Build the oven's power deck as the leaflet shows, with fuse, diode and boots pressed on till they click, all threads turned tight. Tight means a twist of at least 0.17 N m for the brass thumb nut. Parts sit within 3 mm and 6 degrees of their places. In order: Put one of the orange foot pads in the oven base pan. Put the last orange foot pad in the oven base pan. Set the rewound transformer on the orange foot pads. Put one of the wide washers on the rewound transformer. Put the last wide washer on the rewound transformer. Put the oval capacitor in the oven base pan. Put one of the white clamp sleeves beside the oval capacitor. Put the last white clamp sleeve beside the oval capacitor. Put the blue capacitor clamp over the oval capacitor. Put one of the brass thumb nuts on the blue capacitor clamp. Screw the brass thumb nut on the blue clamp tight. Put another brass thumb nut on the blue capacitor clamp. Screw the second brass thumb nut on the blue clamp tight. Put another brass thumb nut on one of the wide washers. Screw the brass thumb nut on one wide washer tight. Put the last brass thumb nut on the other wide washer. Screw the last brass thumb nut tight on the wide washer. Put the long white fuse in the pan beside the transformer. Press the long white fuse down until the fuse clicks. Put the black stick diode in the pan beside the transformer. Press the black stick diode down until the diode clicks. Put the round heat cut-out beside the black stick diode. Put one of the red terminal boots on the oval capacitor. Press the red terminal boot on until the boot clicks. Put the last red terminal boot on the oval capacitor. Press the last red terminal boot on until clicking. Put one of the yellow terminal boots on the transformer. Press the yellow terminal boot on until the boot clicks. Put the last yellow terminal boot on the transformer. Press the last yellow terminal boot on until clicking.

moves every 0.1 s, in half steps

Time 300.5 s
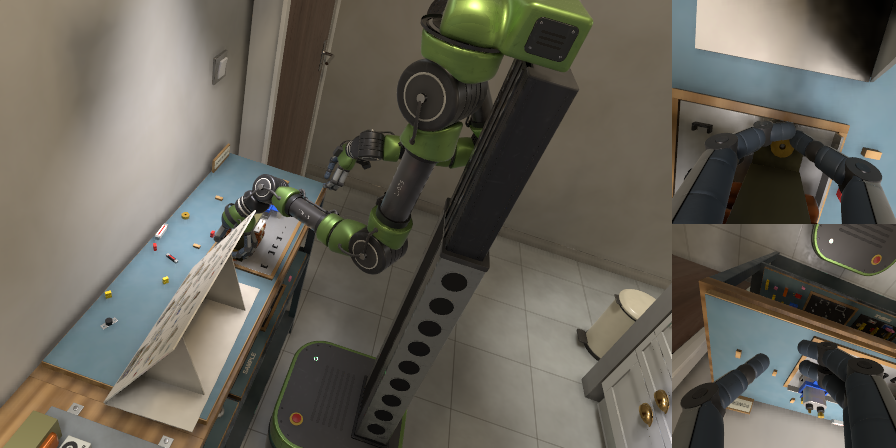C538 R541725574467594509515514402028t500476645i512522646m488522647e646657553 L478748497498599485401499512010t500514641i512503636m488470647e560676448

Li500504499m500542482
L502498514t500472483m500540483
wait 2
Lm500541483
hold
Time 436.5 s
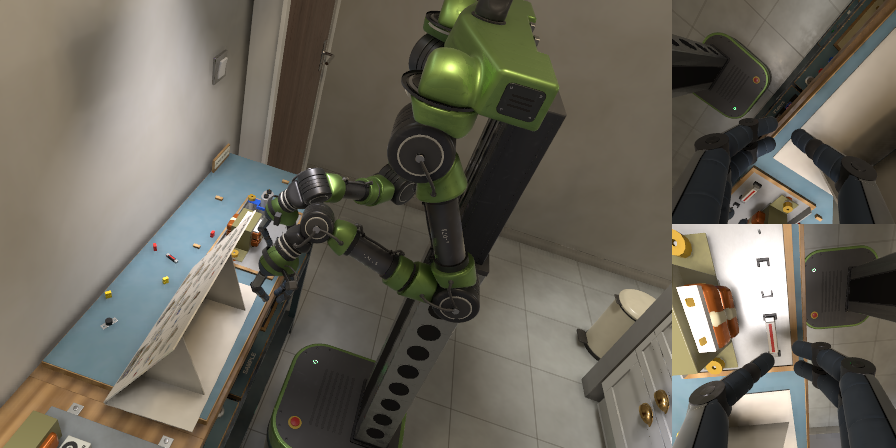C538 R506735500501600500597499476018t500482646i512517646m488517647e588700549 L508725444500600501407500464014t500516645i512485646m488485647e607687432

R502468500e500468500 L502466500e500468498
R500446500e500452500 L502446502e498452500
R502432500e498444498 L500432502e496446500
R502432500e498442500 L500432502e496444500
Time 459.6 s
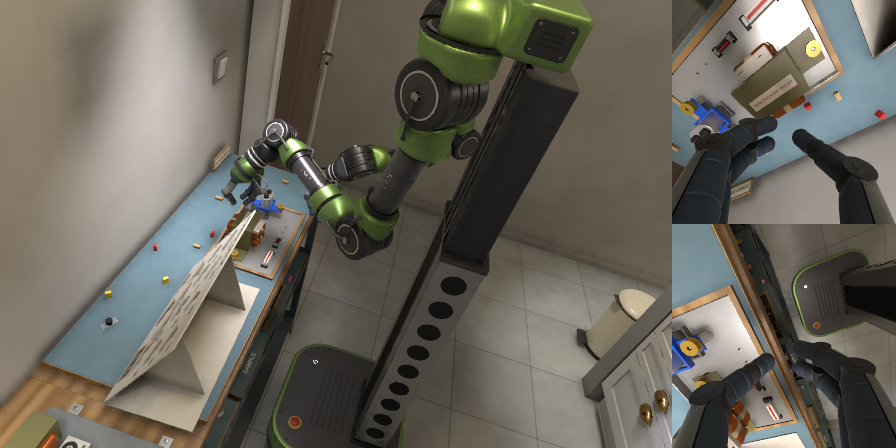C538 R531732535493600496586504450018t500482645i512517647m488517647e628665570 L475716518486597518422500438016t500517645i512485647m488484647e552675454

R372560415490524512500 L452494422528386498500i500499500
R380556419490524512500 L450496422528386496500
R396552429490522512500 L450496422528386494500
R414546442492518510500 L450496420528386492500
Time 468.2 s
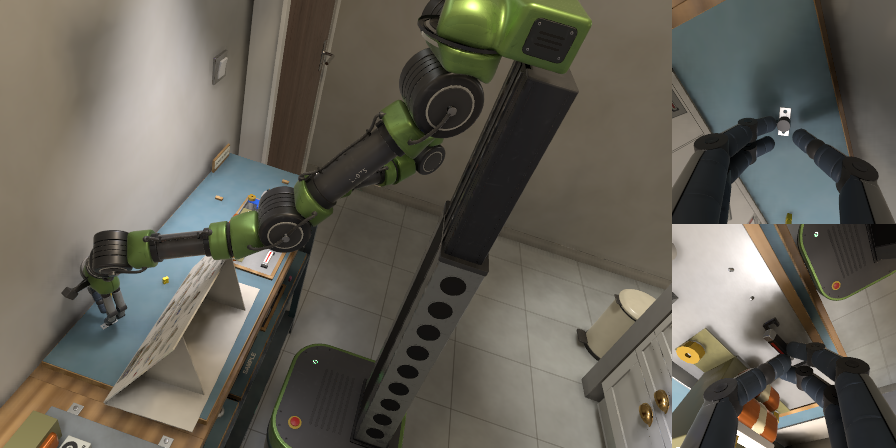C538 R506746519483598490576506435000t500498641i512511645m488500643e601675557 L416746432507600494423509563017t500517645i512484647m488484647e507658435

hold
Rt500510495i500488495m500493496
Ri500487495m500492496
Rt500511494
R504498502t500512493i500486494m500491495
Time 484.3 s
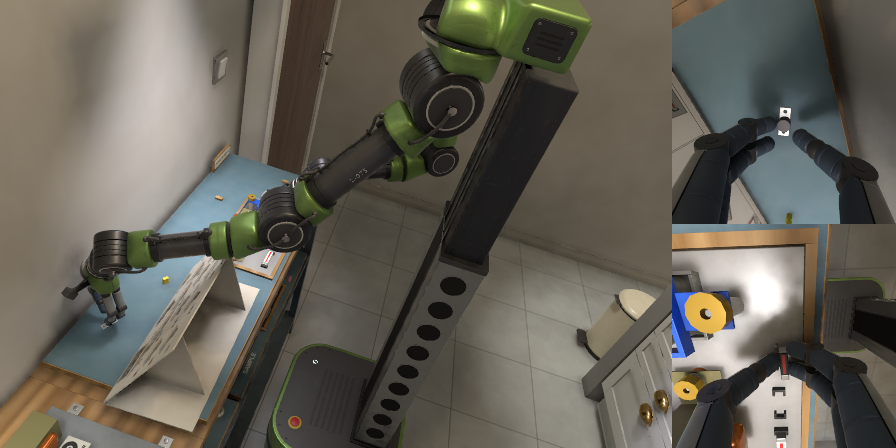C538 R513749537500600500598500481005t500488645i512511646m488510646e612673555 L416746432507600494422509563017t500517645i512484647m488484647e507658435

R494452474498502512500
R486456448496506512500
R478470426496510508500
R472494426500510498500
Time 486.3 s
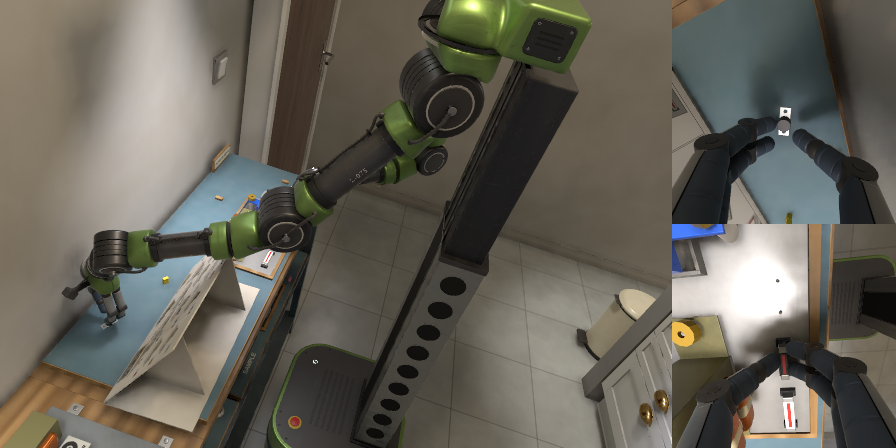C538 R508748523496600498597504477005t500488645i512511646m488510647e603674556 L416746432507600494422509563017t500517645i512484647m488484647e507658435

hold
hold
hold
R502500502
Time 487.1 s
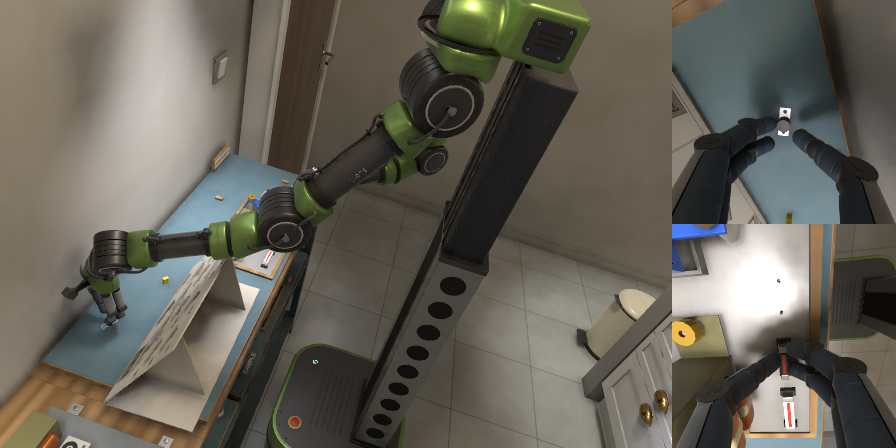C538 R508748523495600498597504477005t500488645i512511646m488510647e604674557 L416746432507600494423509563017t500517645i512484647m488484647e507658435

hold
hold
hold
R504500502
R504502504498500498500
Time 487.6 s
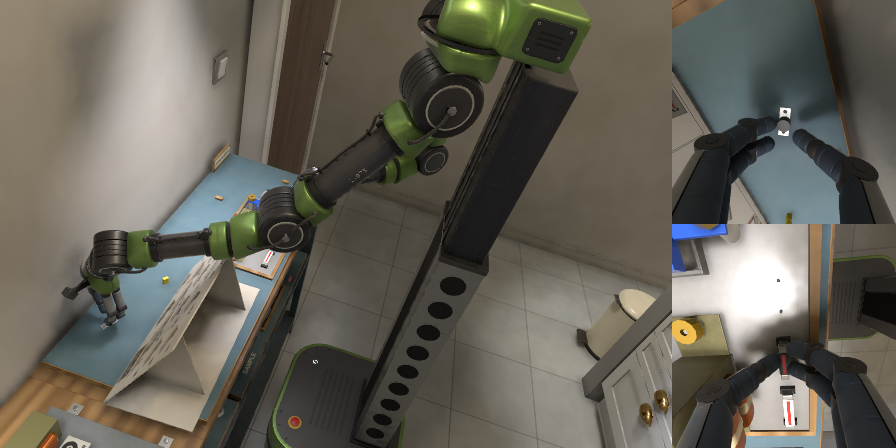C538 R508748523495600498597504477005t500488645i512511646m488510647e604674557 L416746432507600494423509563017t500517645i512484647m488484647e507658435

R504504504
hold
R502504502
R502504502
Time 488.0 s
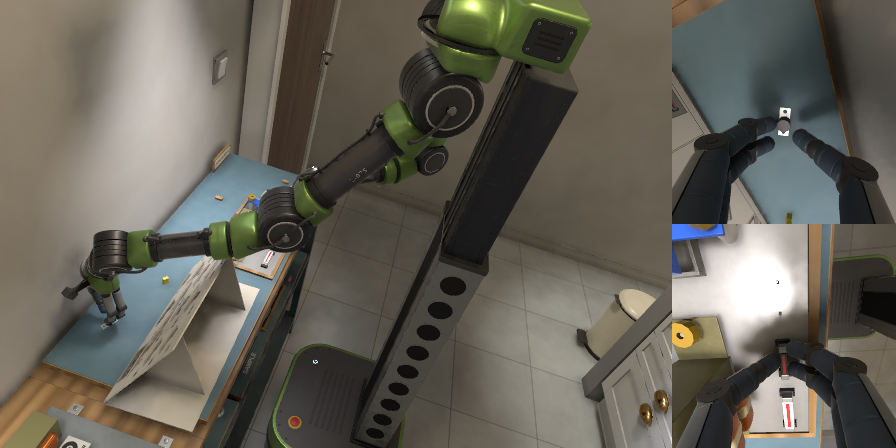C538 R508748523496600497597503477005t500488645i512511646m488510647e604674556 L416746432507600494423509563017t500517645i512484647m488484647e507658435

hold
hold
Rt500505499i500495498m500494498
hold
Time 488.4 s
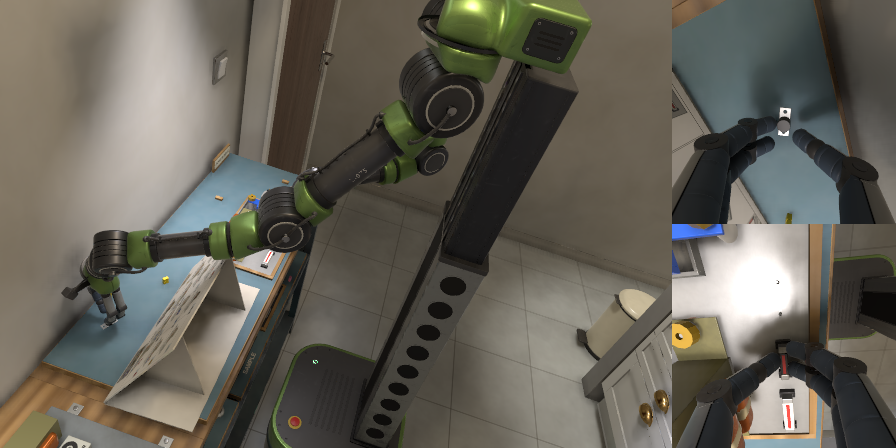C538 R508749523496600497597503477005t500488645i512511646m488510647e604674556 L416746432507600494423509563017t500517645i512484647m488484647e507658435

hold
R502498500
R502496500
R502492500
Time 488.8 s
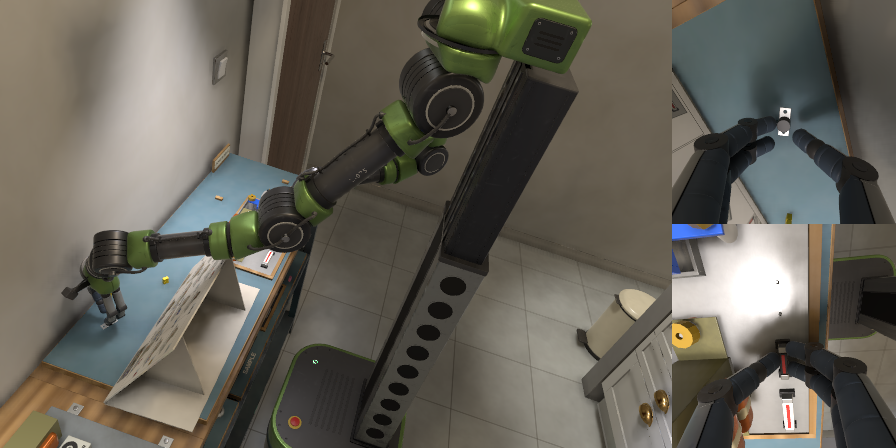C538 R508748523496600497597503477005t500488646i512510646m488510646e604674556 L416746432507600494423509563017t500517645i512484647m488484647e507658435

R502492502
hold
hold
R502496500
hold
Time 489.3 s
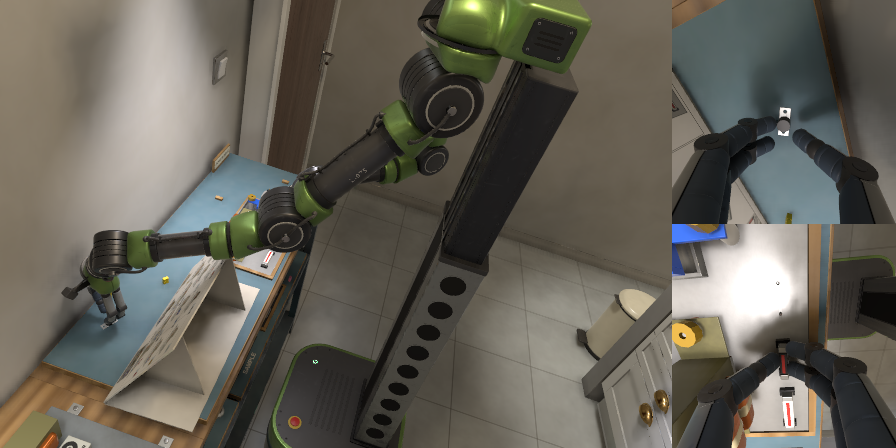C538 R508748523496600497597503477005t500488646i512510646m488510646e604674556 L416746432507600494423509563017t500517645i512484647m488484647e507658435

R502498500
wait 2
R504500500500498502500
R504502498500496504500
R504504498
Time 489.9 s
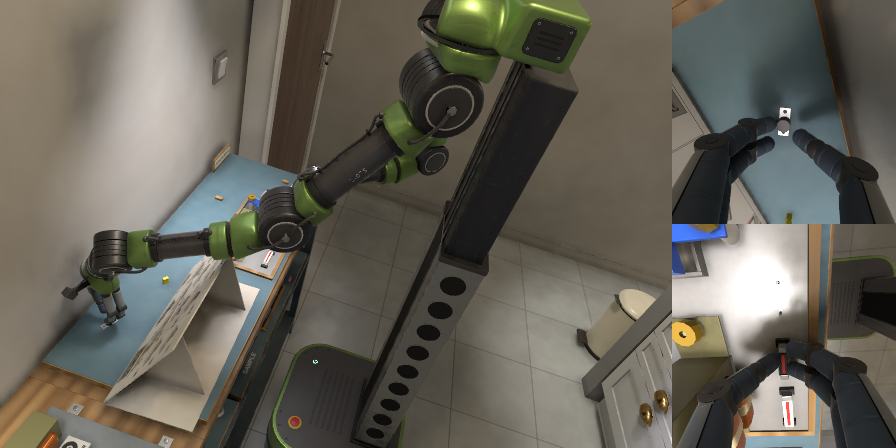C538 R508748523496600497597504478005t500488646i512510646m488510646e604674557 L416746432507600494423509563017t500517645i512484647m488484647e507658435

R504504500500496504500
R504504500
R502504500
hold
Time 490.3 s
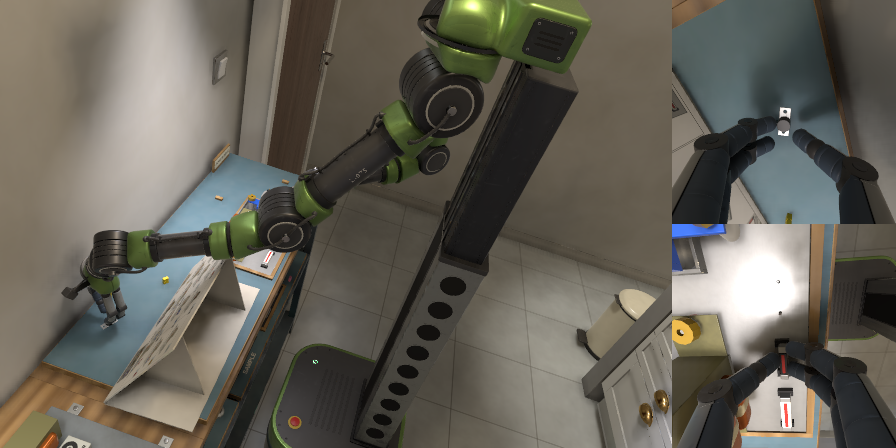C538 R508748523494600497598505480005t500488646i512510646m488510646e605674557 L416746432507600494423509563017t500517645i512484647m488484647e507658435

hold
hold
R502498502
R502496502i500497499m500496498
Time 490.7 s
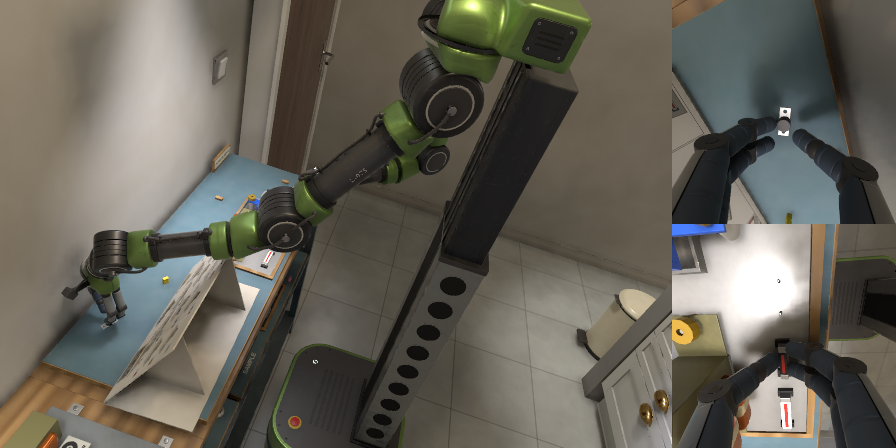C538 R508748523494600497598505480005t500488646i512510646m488509646e605674557 L416746432507600494423509563017t500517645i512484647m488484647e507658435

R502494502
R502492500
hold
hold
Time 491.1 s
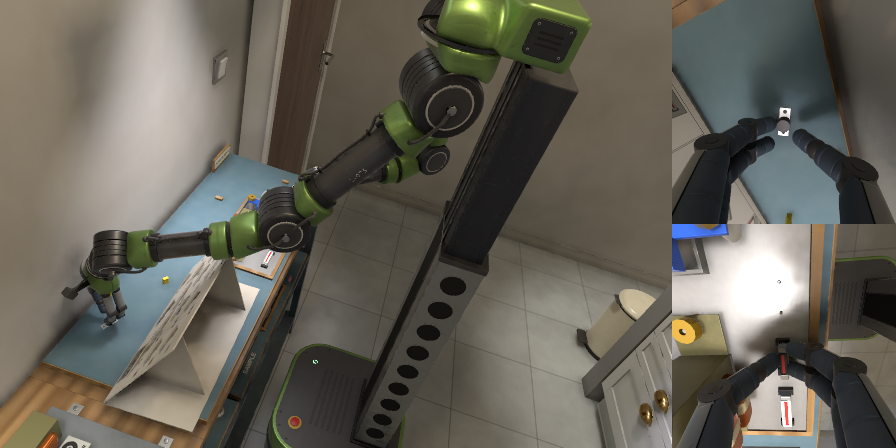C538 R508748523494600497598505480005t500488646i512510646m488510646e605674557 L416746432507600494422509563017t500517645i512484647m488484647e507658435

hold
hold
R502500502500502502500
R502500502502504504500
R502502502
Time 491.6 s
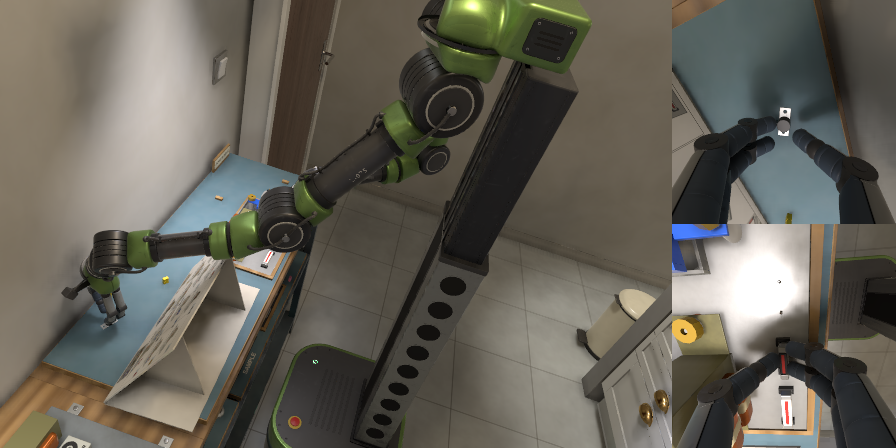C538 R508748523493600497598506479005t500488646i512510646m488510646e605674557 L416746432507600494423509563017t500517645i512484647m488484647e507658435

R502504500
R502504500t500507497m500496499
R502504500
hold
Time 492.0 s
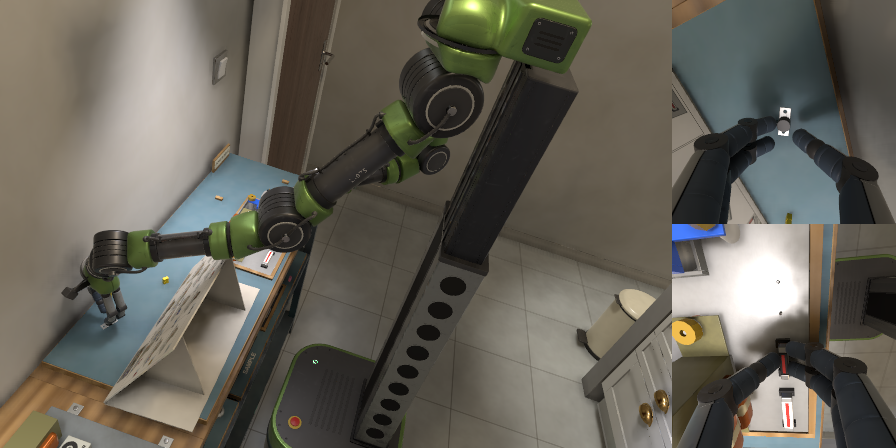C538 R508748523492600498597507478005t500488645i512510646m488510647e605674557 L416746432507600494423509563017t500517645i512484647m488484647e507658435

hold
hold
R502498502
R502496502
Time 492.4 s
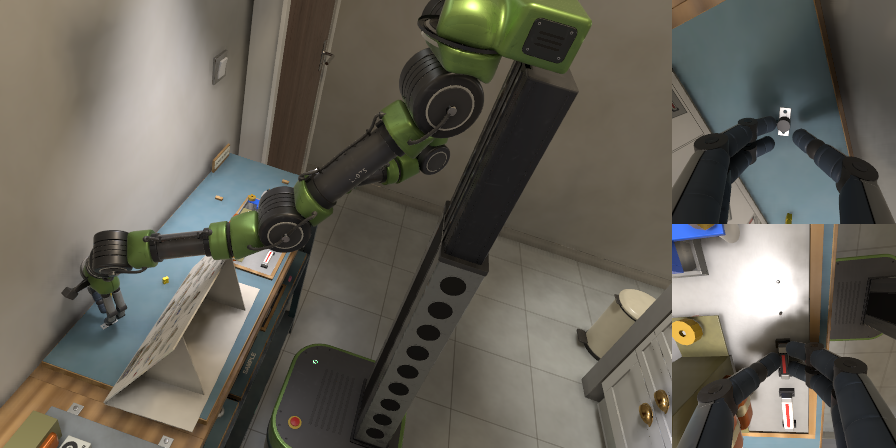C538 R508748523492600498597507478005t500489645i512511646m488510647e605674557 L416746432507600494423509563017t500517645i512484647m488484647e507658435

R502494500
R502492500
hold
hold
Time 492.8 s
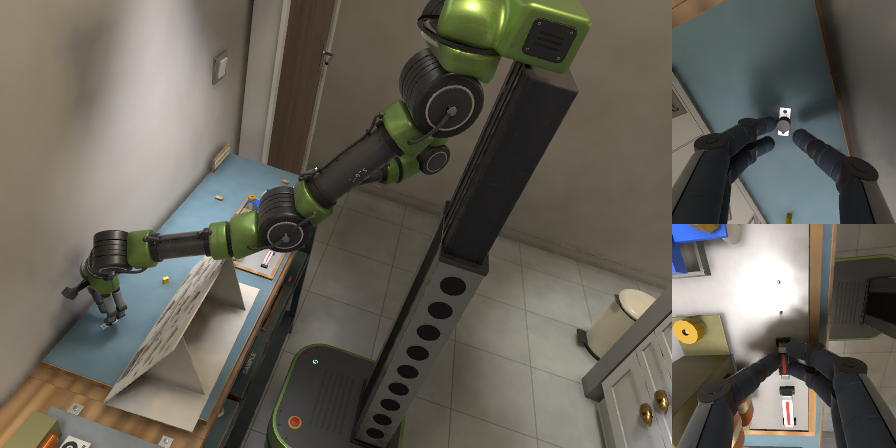C538 R508747523492600498597507478005t500489645i512511646m488510647e605674557 L416746432507600494423509563017t500517645i512484647m488484647e507658435

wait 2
R502500502498502500500
hold
R500502502
R502504502
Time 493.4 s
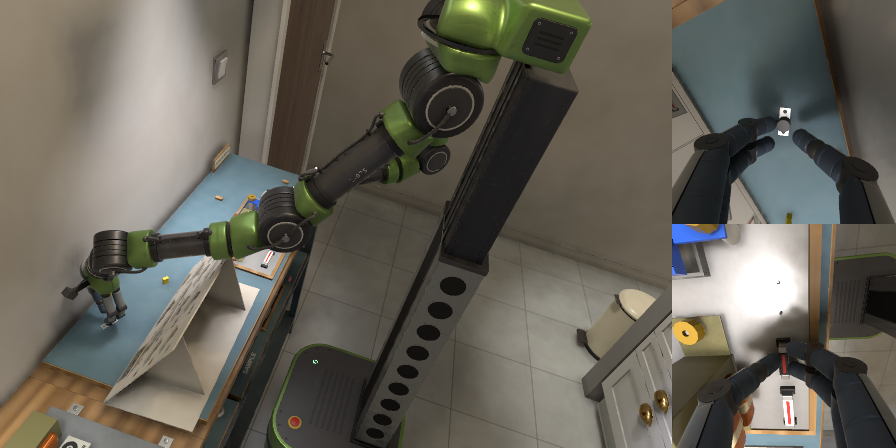C538 R508748523492600498597507477005t500489645i512511646m488510647e605674557 L416746432507600494423509563017t500517645i512484647m488484647e507658435

hold
R502504502
hold
hold
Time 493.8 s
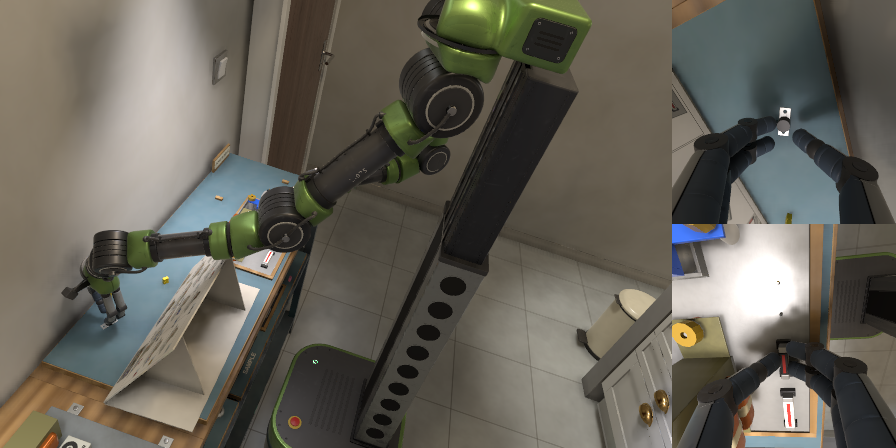C538 R508748524492600497597507477005t500489645i512511646m488510647e605674557 L416746432507600494423509563017t500517645i512484647m488484647e507658435

R502500500
hold
hold
R502498500
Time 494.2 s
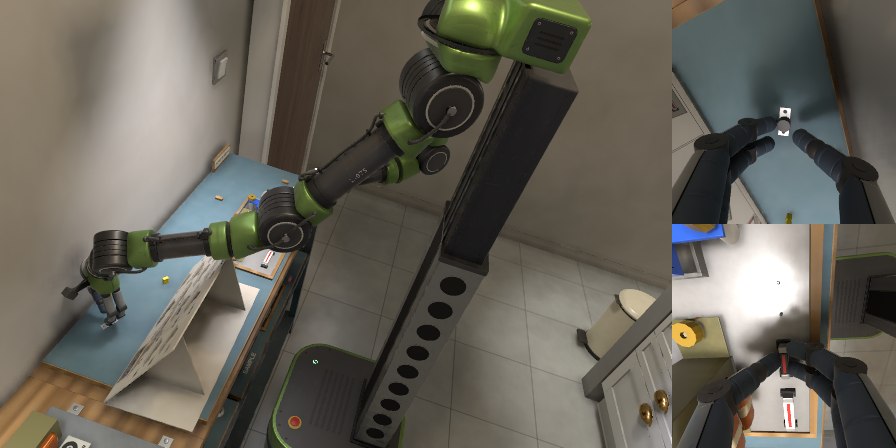C538 R508748523492600497597507477005t500489645i512511646m488510647e605674557 L416746432507600494423509563017t500517645i512484647m488484647e507658435

R502494500
R502492500
R502492500
hold
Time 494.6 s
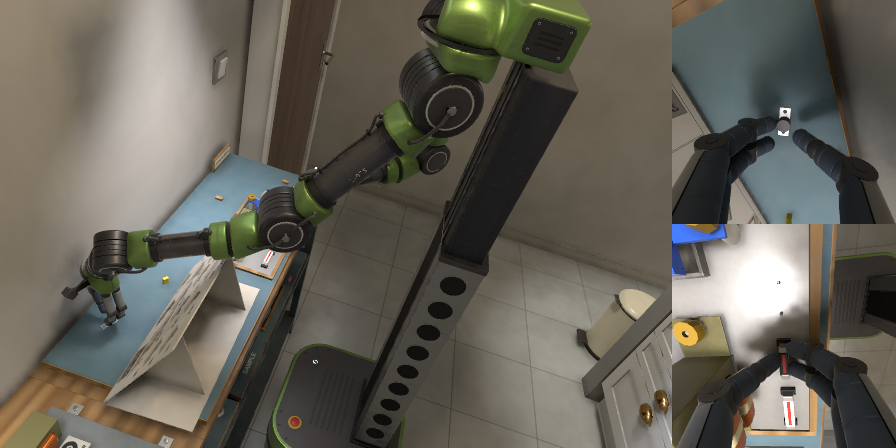C538 R508748523492600497597507477005t500489645i512511646m488510647e605674557 L416746432507600494423509563017t500517645i512484647m488484647e507658435

R502496502
hold
hold
Rt500506498i500496500m500494498
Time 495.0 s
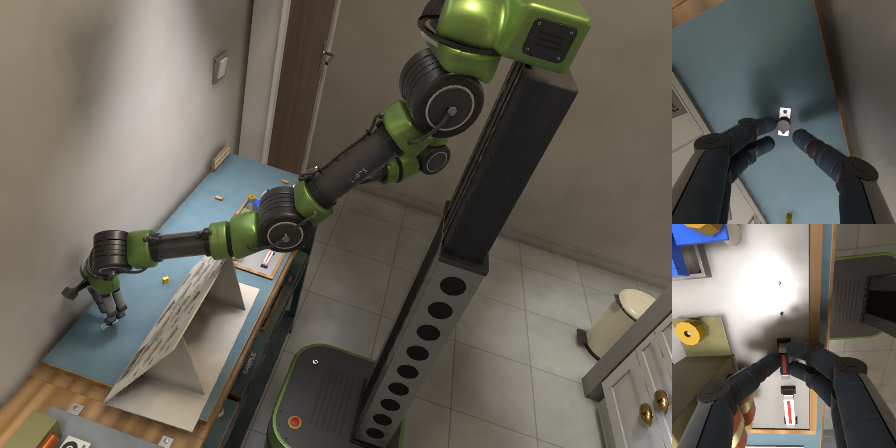C538 R508747524492600497597507477005t500489645i512511646m488510647e605674557 L416746432507600494423509563017t500517645i512484647m488484647e507658435

hold
hold
R502500498
R504502498
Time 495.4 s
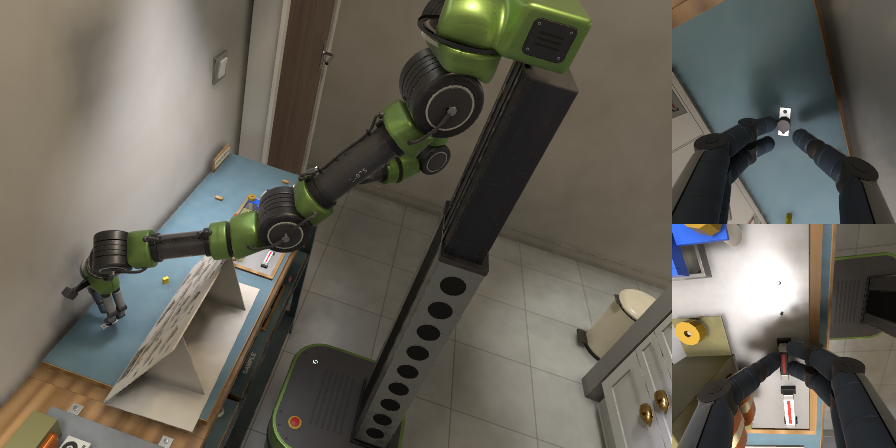C538 R508747523492600497597507477005t500488645i512511648m488510647e605674557 L416746432507600494423509563017t500517645i512484647m488484647e507658435

R502504498
R502504500
R502504500
R502504500
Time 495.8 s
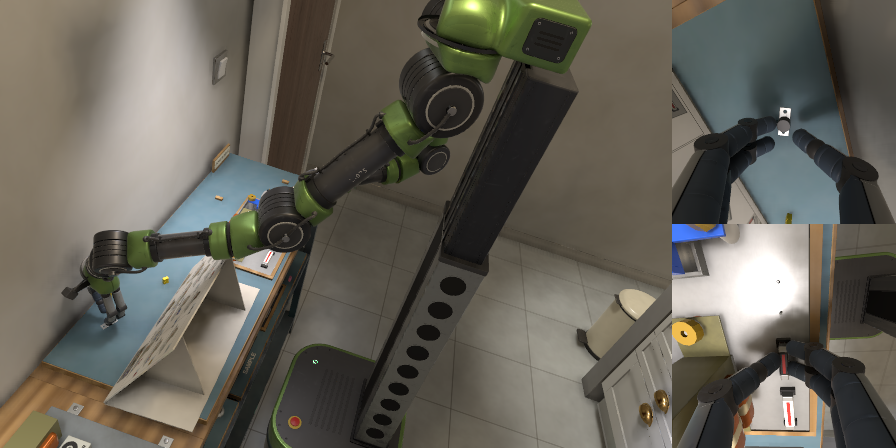C538 R508748523492600497597507477005t500488645i512511648m488510647e605674557 L416746432507600494423509563017t500517645i512484647m488484647e507658435

hold
hold
hold
R502500502500498500500
R502500502500496500500
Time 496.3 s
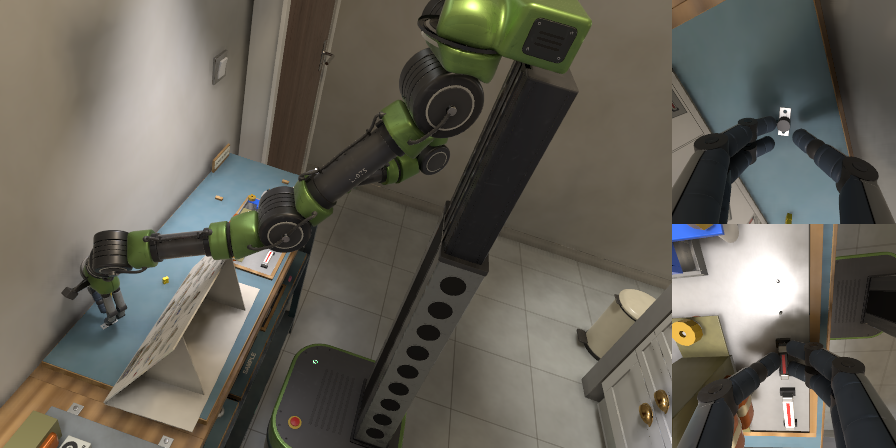C538 R508748523492600497597507477005t500488645i512511648m488510647e605674557 L416746432507600494423509563017t500517645i512484647m488484647e507658435

R504500504500494500500
Ri500495498m500495498
R504500504500496500500
R502500502
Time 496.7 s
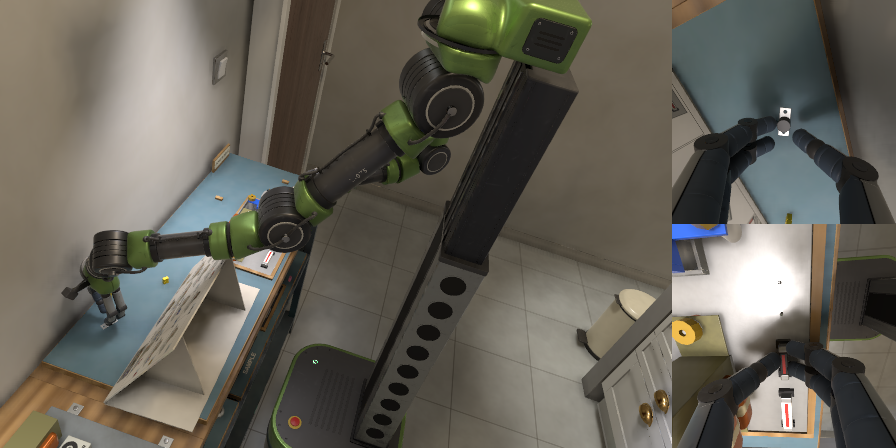C538 R508748523493600497598507480004t500488645i512511647m488510647e606674557 L416746432507600494422509563017t500517645i512484647m488484647e507658435

hold
hold
hold
R502500502500500498500
R502500500500498496500
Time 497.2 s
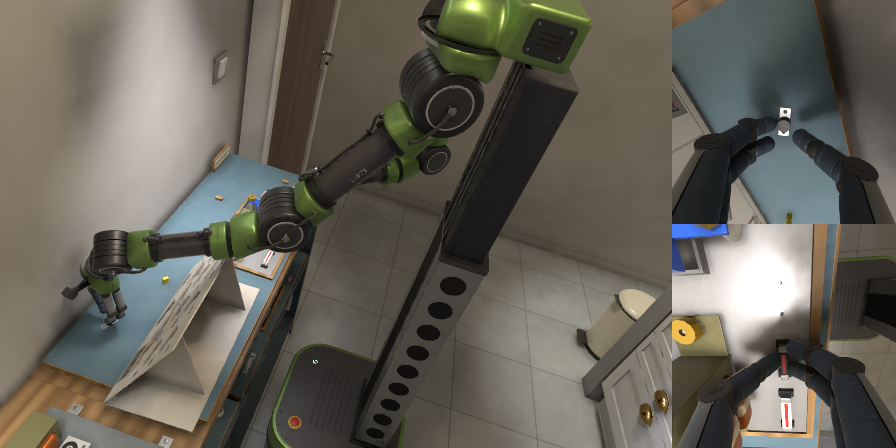C538 R508748523493600497598506480004t500488645i512511647m488510647e606674557 L416746432507600494422509563017t500517645i512484647m488484647e507658435

R502500500502498494500
R500500500504498494500
R500500500506500494500
hold
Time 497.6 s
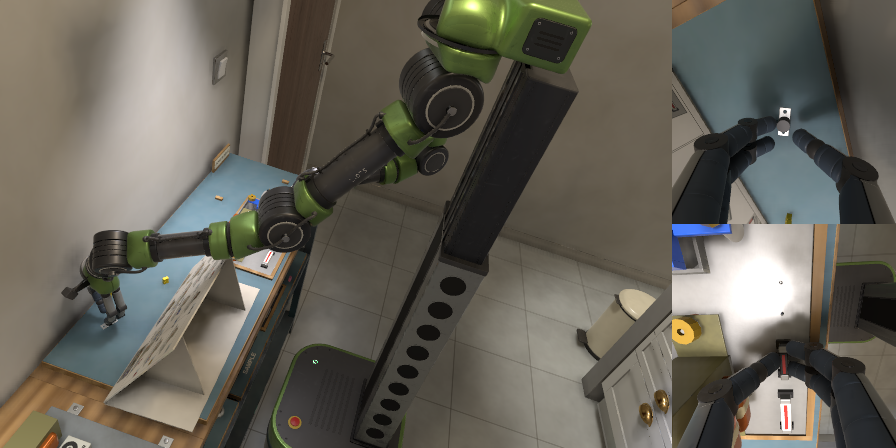C538 R508748523496600499598503481004t500489645i512511647m488510647e604674556 L416746432507600494423509563017t500517645i512484647m488484647e507658435

hold
R502500502500500500500
hold
hold
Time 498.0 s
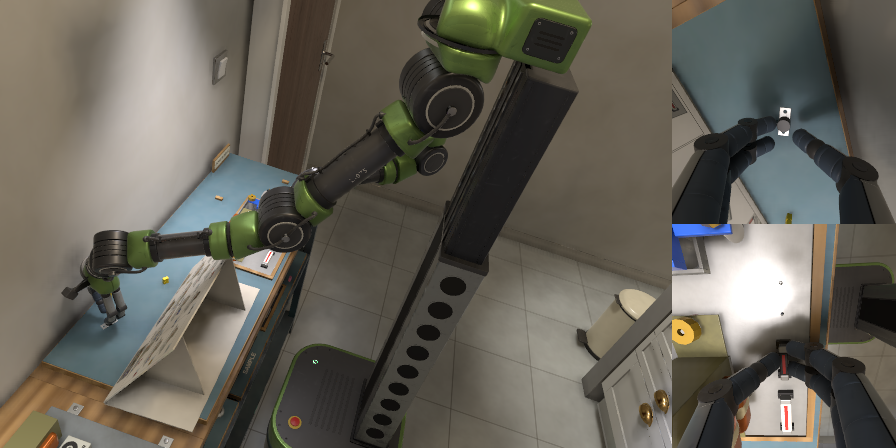C538 R508748523497600499598503481004t500489645i512511647m488510647e603675556 L416746432507600494423509563017t500517645i512484647m488484647e507658435

R502500500502500500500
R502500500504502502500
R502500498508502500500
R502498498510500500500
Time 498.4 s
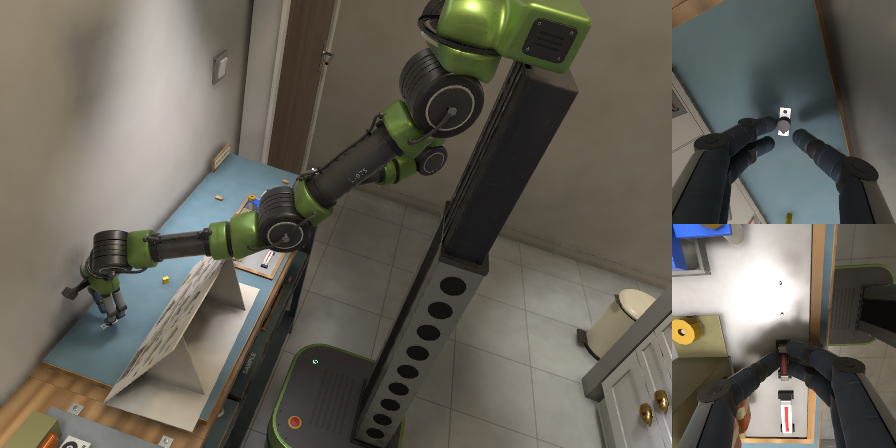C538 R508748523497600502598504480004t500488645i512511647m488510647e603675556 L416746432507600494423509563017t500517645i512484647m488484647e507658435

R502498498510500500500
hold
hold
hold
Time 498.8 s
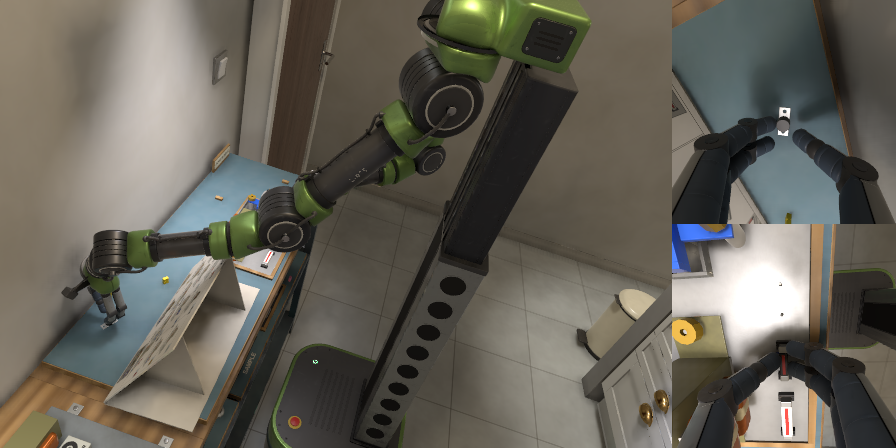C538 R508748523497600505598504480004t500488645i512511647m488510646e602675556 L416746432507600494423509563017t500517645i512484647m488484647e507658435

hold
Rt500504498i500496498m500497499
Rt500501500i500499500m500499500
Rt500499500i500501500m500501500
Rt500498500i500502500m500502500
Rt500497500i500504500m500504500
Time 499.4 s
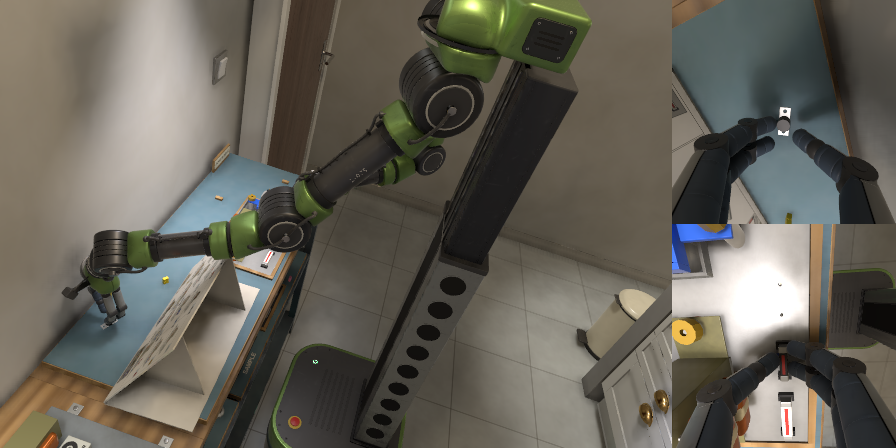C538 R508748523497600505598504480007t500487646i512512647m488511647e602675556 L416746432507600494423509563017t500517645i512484647m488484647e507658435

Rt500497500i500504500m500504500
Rt500497500
Rt500497500
hold
hold
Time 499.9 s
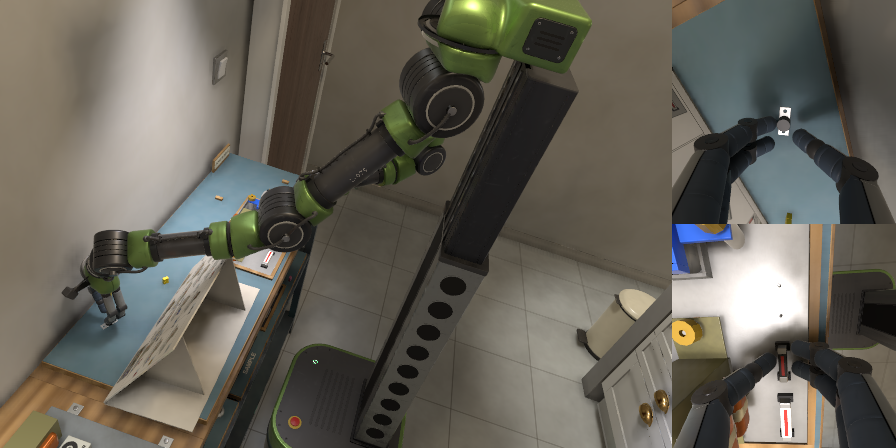C538 R508749524496600505598505480015t500483646i512516648m488515647e602675556 L416746432507600494423509563017t500517645i512484647m488484647e507658435

hold
R500492498
R500486498
R500482498
R502480498500500498500
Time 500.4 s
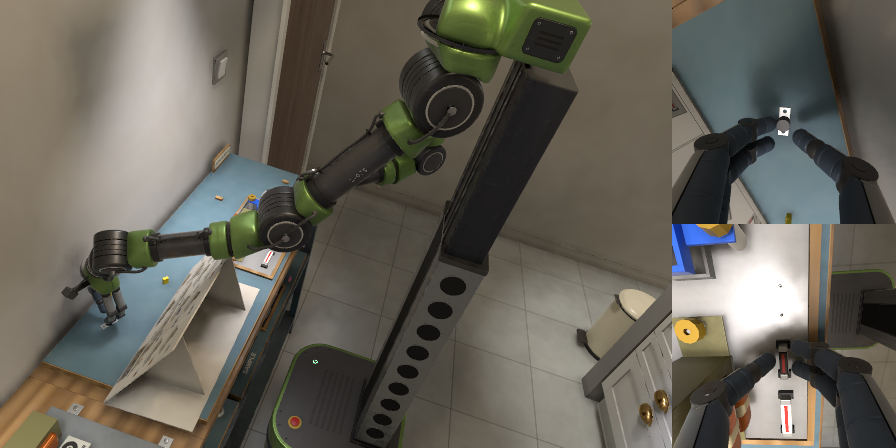C538 R508747523497600505598504480015t500483646i512516648m488515647e602675556 L416746432507600494423509563017t500517645i512484647m488484647e507658435

R510486494496504496500
R518490488492506494500t500500499
R522496488490508494500
R520500488492506496500
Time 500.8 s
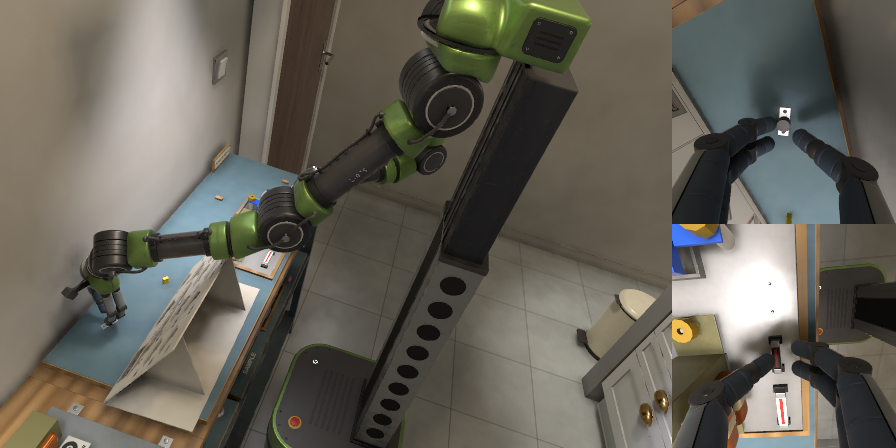C538 R510746522500600501597501477015t500483645i512516648m488515647e603675557 L416746432507600494422509563017t500517645i512484647m488484647e507658435

R514504492
R508506496
R504508498
R502510500t500500501
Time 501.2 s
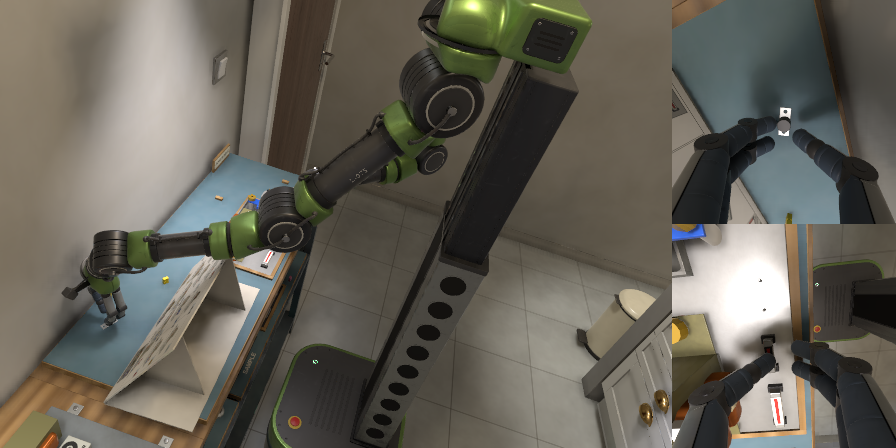C538 R511747521500600500597500476015t500483645i512516648m488515647e603674557 L416746432507600494422509563017t500517645i512484647m488484647e507658435

R502512500t500501501i500501500
R502518502
R504522502
R504526502
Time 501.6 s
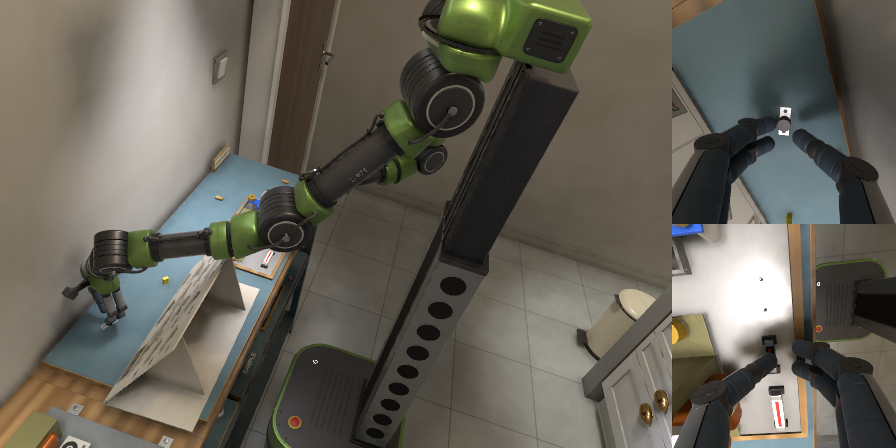C538 R511748521499600500597501476013t500485645i512517648m488515647e603674557 L417746432507600494423509563017t500517645i512484647m488484647e507658435

R506526500
R506528500
R506530500t500498502
hold
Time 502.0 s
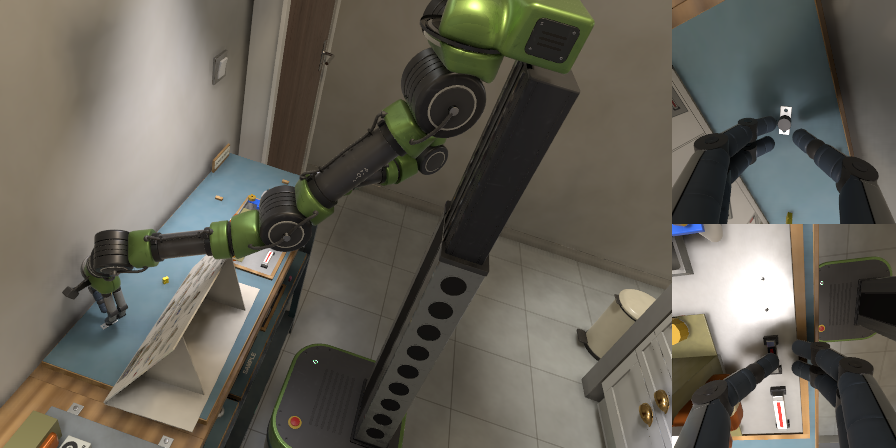C538 R510748521497600500597503475012t500487644i512517648m488515647e603674557 L417745432507600494423509563017t500517645i512484647m488484647e506658435

R508530500t500496503
hold
Rt500494504
hold
Rt500493504
Rt500492504
R510528500t500491504 L500500500
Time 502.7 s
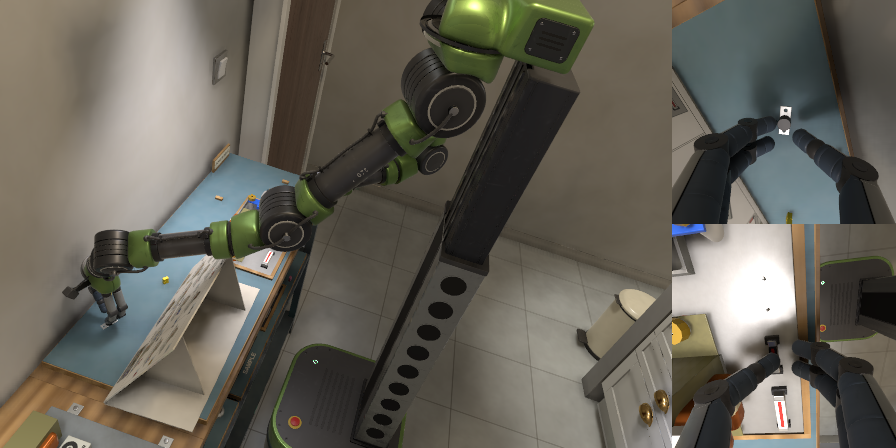C538 R510748521496600500597504475011t500487644i512517648m488515647e603674557 L417746432507600494422509563017t500517645i512484647m488484647e506658435

R510520500 L498510498500498500500
R510512500t500490505 L498522496500496500500
R508502500t500490505 L498526496
R508494500t500490505 L500526496
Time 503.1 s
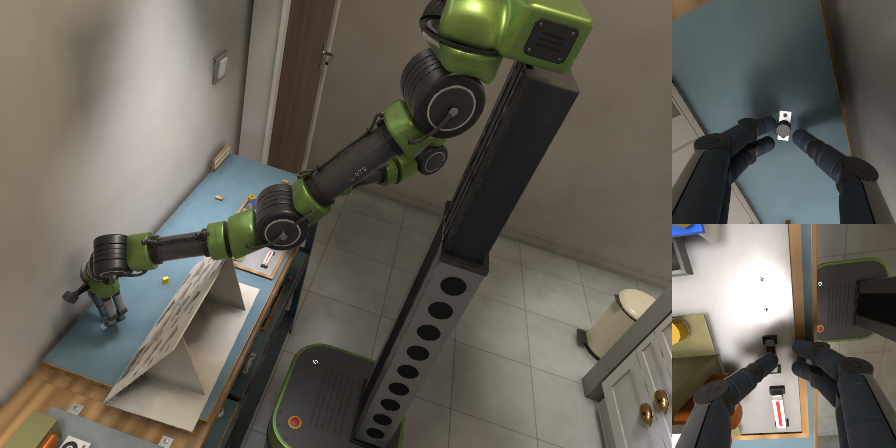C538 R511748521498600500597502475013t500485646i512517648m488515647e603675557 L416749432507600495421509561017t500517645i512484647m488484647e505657434

R506490500 L500518498
R504482502t500491503 L502514500t500496500i500505500m500505500
R506472502500500500500t500493501 Lt500495500i500506500m500506500
R510456502500496504500t500504497i500499499 Lt500495500
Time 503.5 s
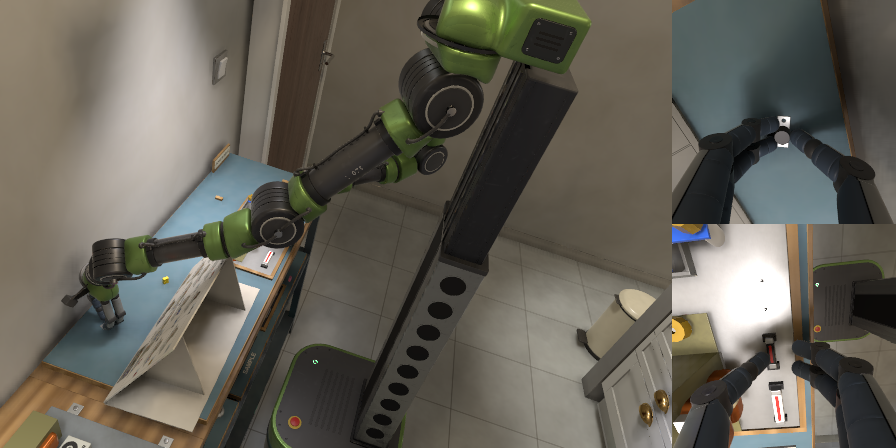C538 R511745521500600500597501476022t500476649i512517648m488515647e603675557 L416751432507600494421509561010t500515646i512488647m488487647e503655434

R530444504504488516500t500507496i500498499 Lt500495500i500506500m500506500
R554432508508478528500t500507497 Lt500500499i500506500m500501500
R590420515514470538500 Lt500500499i500506499m500501499
R618410521516466542500 Lt500496499i500502499m500505498
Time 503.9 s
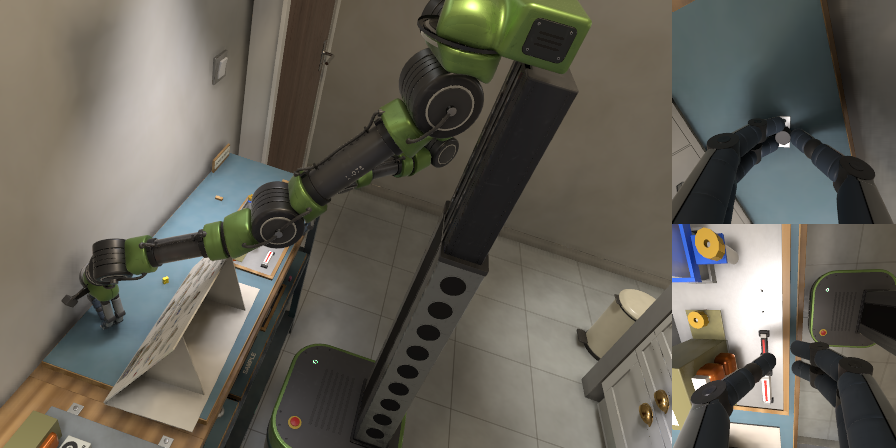C538 R517736522488599503598512484014t500483646i512515647m488515647e612671565 L416751431507600495421509561008t500515646i512492647m488488648e503655434

R628410523516470538500t500501500 Lt500491497i500502498m500507497
R628414525514474532500 Lt500488496i500504497m500509497
R614422525510482522500 Li500505497
R600432523
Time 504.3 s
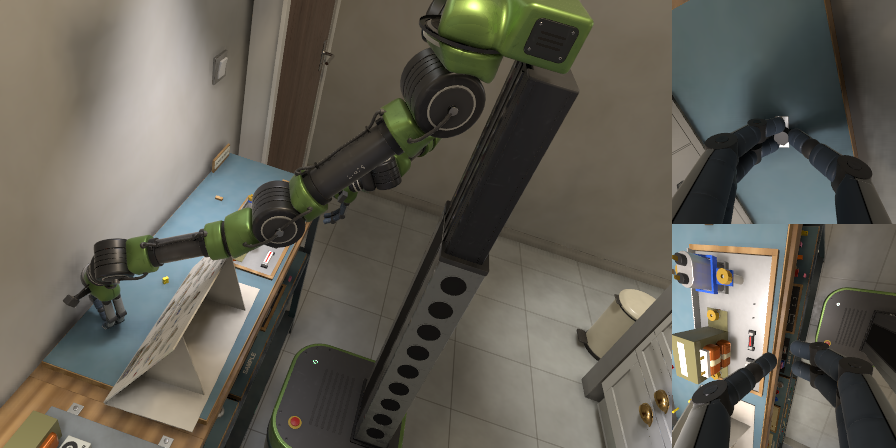C538 R538721526469595508595531501013t500484646i512515647m488515647e616661592 L416751432507600494421509561005t500512645i512493646m488489647e503655434

R580444518
R560460514 Lt500492497m500510496
R540474510
hold
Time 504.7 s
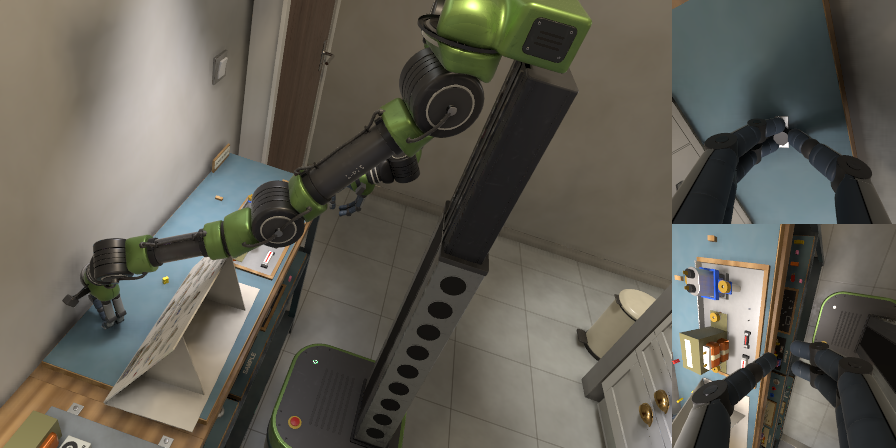C538 R547715529467594508594533503013t500484646i512515647m488515647e603655607 L416751432507600494421509561004t500512645i512493646m488488647e503655434

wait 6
R502500498
hold
hold
R502500498
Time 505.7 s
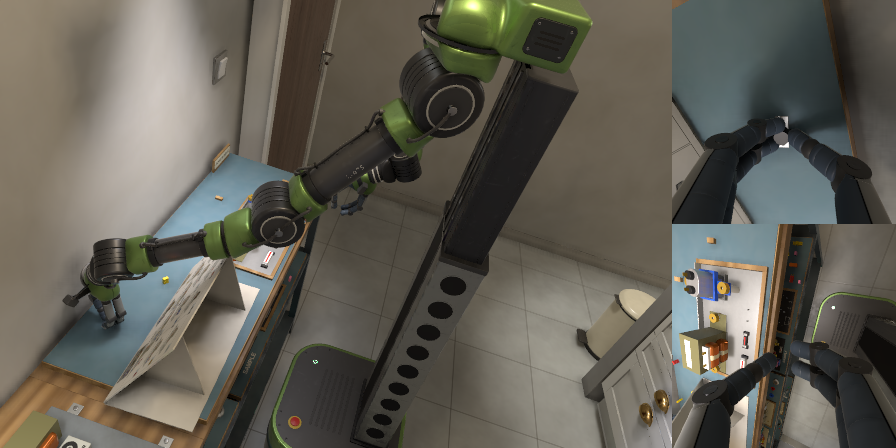C538 R547715529467594508595533502013t500484646i512515647m488515647e601655607 L416751432507600494421509561004t500512645i512493646m488489647e503655434

hold
hold
L502490498
L502476500
L506452504
